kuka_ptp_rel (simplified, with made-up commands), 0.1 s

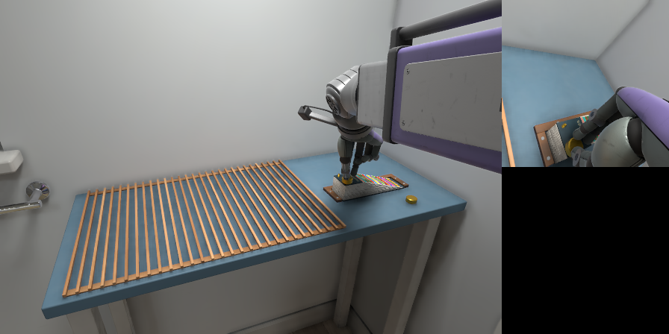R joints 12 78 65 -30 -52 54, 651 -192 74, 0 0 -100, 60 -80 0, 9, tips 15 37 122, 24 58 122, 6 64 125, -8 31 78, -18 32 71. Torso joints 692. Base. Camera 147 208 396, 84 -29 -45, -33 -94 -1

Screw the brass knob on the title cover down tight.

PTP_REL {A1 0.01, A2 0.07, A3 0.3, A4 0.04, A5 -0.06, A6 -0.06}
GRIP(8.1)
SET_middle({middle_x 0.0, middle_y -3.4, middle_z -1.1})
